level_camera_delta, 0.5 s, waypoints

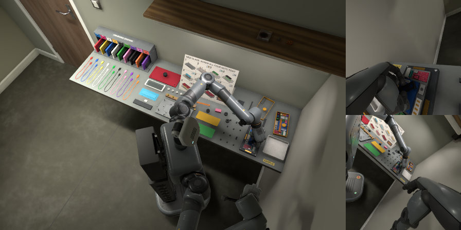R 235 1124 159, 1 97 -24, 50 21 84, 96, tips 17 -13 122, 29 106 123, 6 107 125, -18 107 121. L 416 1472 570, 0 100 0, -42 0 91, 5, tips 17 -30 108, 25 -60 109, 6 -44 75, -13 -40 67. Base. Camera 2304, -7 88 47, 100 8 0

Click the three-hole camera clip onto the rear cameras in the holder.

R500500500t500500500i500500500r500500500 L500500500500500500495t501496498i500506497m500500497r500500497 B500500500
